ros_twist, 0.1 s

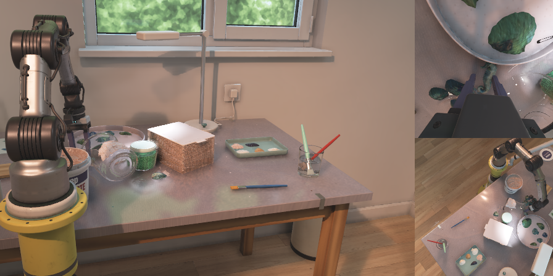R 388 293 25, 1 -10 -99, 46 -88 10, 38. Camera -459 -617 541, 83 43 -34, 47 -88 4

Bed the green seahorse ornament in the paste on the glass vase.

twist: {linear: {x: 0.007, y: -0.023, z: 0.016}, angular: {x: 0.05, y: 0.39, z: -0.47}}
gripper: {position: 0.038}
